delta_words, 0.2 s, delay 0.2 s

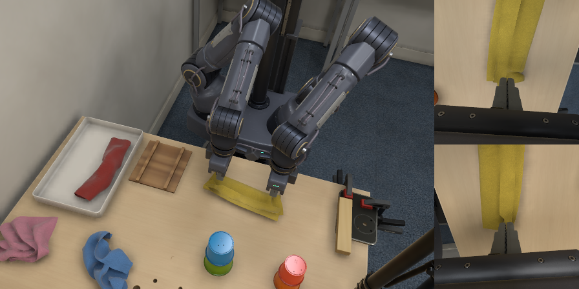R 63 905 647, 0 100 0, -31 0 -95, 1. L 215 906 596, 0 100 0, 31 0 95, 0. Base. Camera 988, 4 76 64, 100 -6 0

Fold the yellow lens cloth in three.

R right 0 open 5 L down 2 near 6 tipaway 5 cw 1 tipright 2 open 26 B500500500
